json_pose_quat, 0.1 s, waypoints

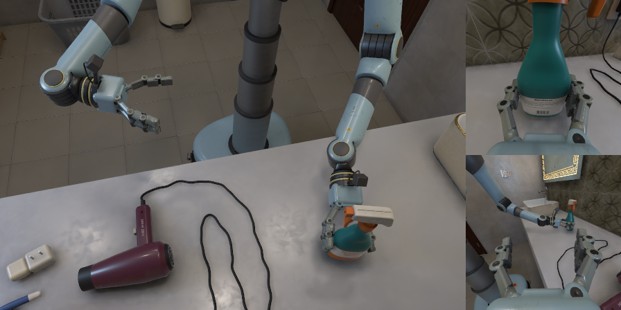R 520 27 247, -42 91 -6, 91 41 -4, 104. L 524 511 60, 86 47 -18, 48 -88 0, 79. Camera 884 395 797, -49 -26 -83, -52 86 3
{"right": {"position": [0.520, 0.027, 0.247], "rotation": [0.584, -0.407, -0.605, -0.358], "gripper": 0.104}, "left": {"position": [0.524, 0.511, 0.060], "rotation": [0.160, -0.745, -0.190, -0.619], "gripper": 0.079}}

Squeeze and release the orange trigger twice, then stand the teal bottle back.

{"right": {"position": [0.519, 0.027, 0.247], "rotation": [0.581, -0.407, -0.606, -0.360]}, "left": {"position": [0.523, 0.509, 0.054], "rotation": [0.160, -0.746, -0.189, -0.619], "gripper": 0.076}}
